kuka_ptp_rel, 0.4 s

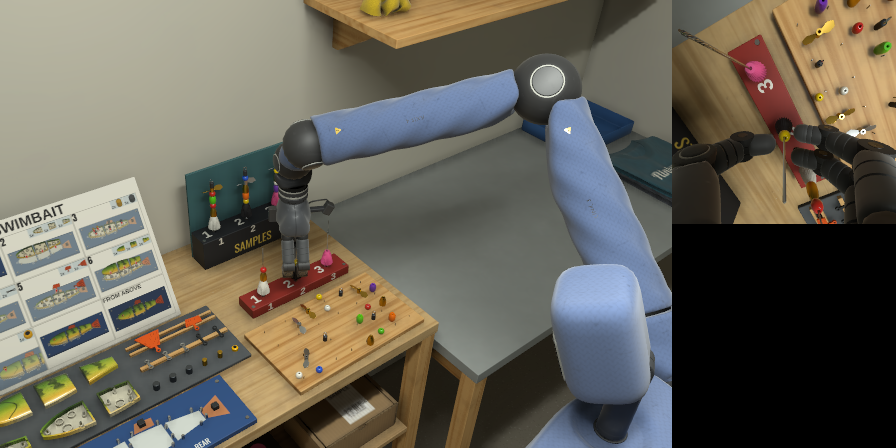R joints 135 8 -129 91 -59 43 15, 798 21 950, 0 -1 -100, -90 44 0, 18, tips 0 -21 159, 15 20 160, -15 19 160. Torso joints 440. Base. Camera -211 671 1937, 65 -49 -59, -57 -82 5

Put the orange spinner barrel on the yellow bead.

PTP_REL {A1 1.24, A2 -0.22, A3 0.15, A4 -0.92, A5 -1.04, A6 1.70, A7 -1.04}
GRIP(19.0)
